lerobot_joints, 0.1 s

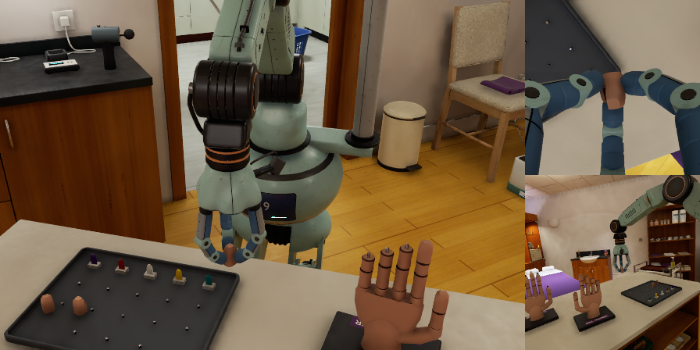R joints -7 31 73 -1 69 -18, 572 64 200, 0 0 -100, 91 41 0, 15, tips 0 -16 146, 13 8 146, -13 8 146. Torso joints 285. Base. Camera 1192 267 684, -85 -21 -48, -25 97 1
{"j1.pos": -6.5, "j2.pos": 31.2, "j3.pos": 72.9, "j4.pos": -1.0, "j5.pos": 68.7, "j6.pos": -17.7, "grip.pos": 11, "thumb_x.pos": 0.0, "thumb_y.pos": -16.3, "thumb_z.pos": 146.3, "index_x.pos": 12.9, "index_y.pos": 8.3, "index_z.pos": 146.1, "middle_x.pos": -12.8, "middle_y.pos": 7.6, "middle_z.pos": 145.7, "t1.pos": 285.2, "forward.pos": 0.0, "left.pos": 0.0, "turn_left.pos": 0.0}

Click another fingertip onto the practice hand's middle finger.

{"j1.pos": -11.3, "j2.pos": 30.5, "j3.pos": 71.2, "j4.pos": -1.0, "j5.pos": 71.2, "j6.pos": 2.0, "grip.pos": 0, "thumb_x.pos": 0.0, "thumb_y.pos": 4.7, "thumb_z.pos": 134.8, "index_x.pos": -11.1, "index_y.pos": -7.6, "index_z.pos": 128.2, "middle_x.pos": 10.2, "middle_y.pos": -6.7, "middle_z.pos": 129.3, "t1.pos": 285.1, "forward.pos": 0.0, "left.pos": -0.2, "turn_left.pos": 0.0}
